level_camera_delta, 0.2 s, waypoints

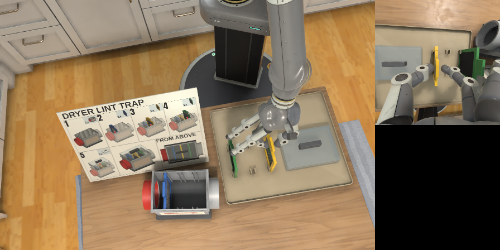R 159 1001 338, -7 94 -33, -99 -11 -11, 17, tips 0 -21 176, 30 125 157, 0 19 178, -30 124 157. Camera 1139, -9 92 37, 100 10 0

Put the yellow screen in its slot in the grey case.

R500501499500500500490t500505500i500500500m500495500r500500501
